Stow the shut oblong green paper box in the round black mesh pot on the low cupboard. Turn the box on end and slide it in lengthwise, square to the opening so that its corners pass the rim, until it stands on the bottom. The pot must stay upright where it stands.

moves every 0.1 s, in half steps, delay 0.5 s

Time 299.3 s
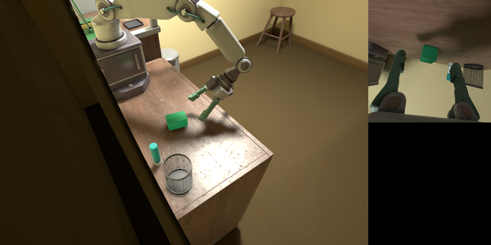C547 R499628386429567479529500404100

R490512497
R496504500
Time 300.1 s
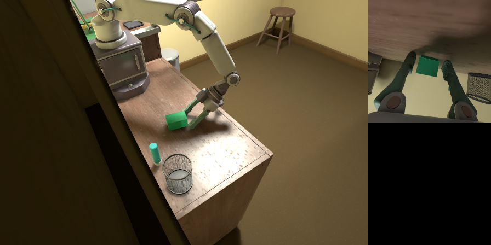C547 R491639384429566478529500404060

hold
R500480500492506497500
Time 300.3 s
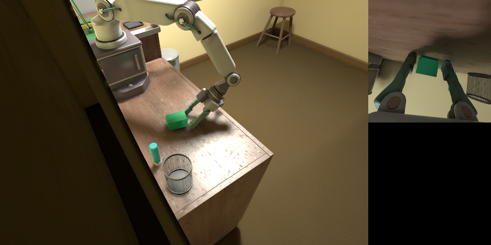C547 R491639384429566478529500404052

R500460496477516492500
R498440478454532483500
R496428456435546474500
R492424437429552469500
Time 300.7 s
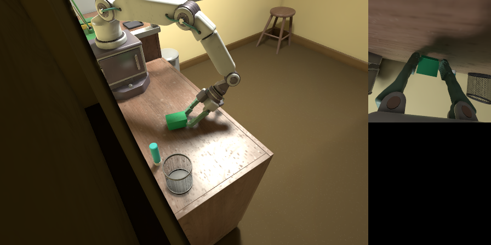C547 R491639384428566478529500404045

R488424423428552467500
R488426417432550463500
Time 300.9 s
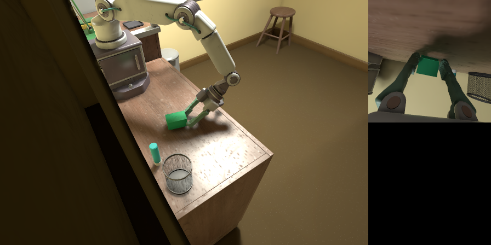C547 R491637384429566478527497404045

R490428417433548459500
R487430415435548454500
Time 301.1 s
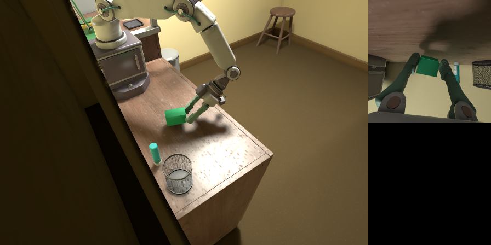C547 R490631382430567475516481403045

R485432413438550448500
R483436411442550444500
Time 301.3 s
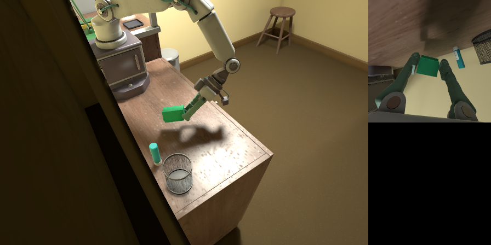C547 R490623375433568470494456411045

R479440410446550439500
R471452408449548437500
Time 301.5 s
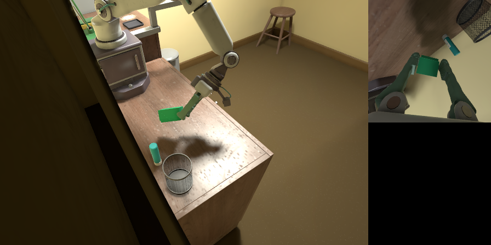C547 R488615366437569465471437427045

R465468411453548436500
R464490427464542445500
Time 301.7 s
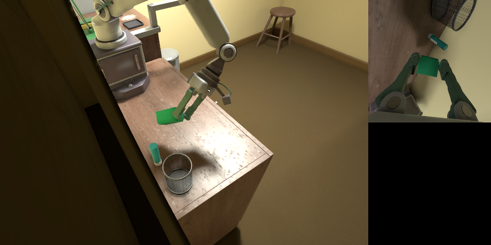C547 R487607357442571460449430451045

R471508449476532458500
R485510473486518477500
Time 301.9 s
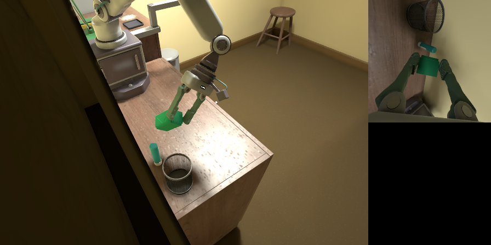C547 R485600348449573454428435477045

R495506492495506492500
hold
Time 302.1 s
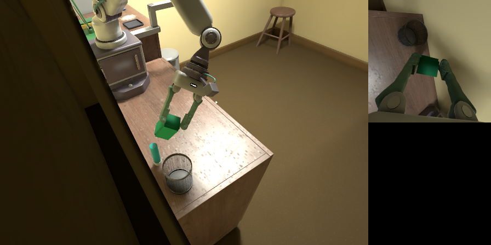C547 R482595338458575449412452502045

R500500500
hold
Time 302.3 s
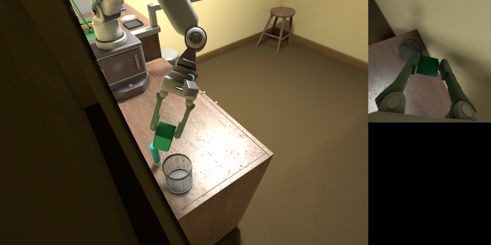C547 R478593329465576445406473522045

hold
hold
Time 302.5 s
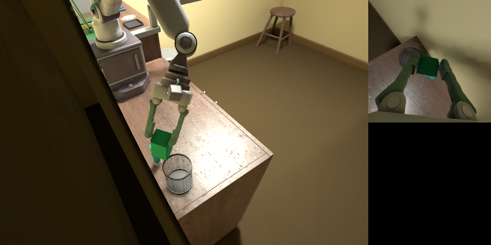C547 R476594326469576443406484531045

hold
R524500477495506488500
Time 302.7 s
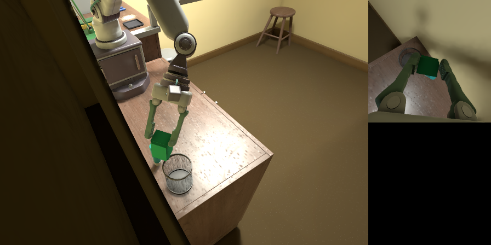C547 R476594326469576443406485531045

R544502459490514479500
R539506464490512483500
R522510480493506491500
R511520491495502494500
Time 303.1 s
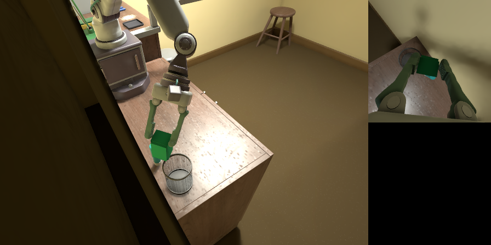C547 R476594326469576443406485531045

R504532496
R500544500
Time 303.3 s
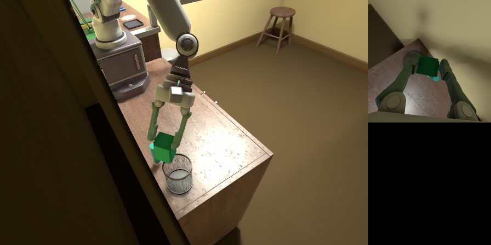C547 R480594323471576442406491534045

R500552500
R500552500
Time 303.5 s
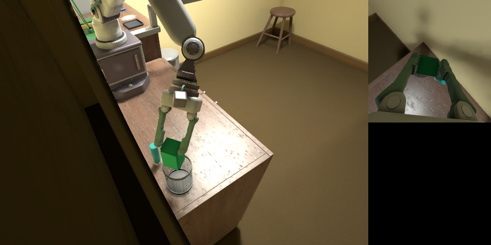C547 R483595320473576441408496538045

R500548500
R500536500
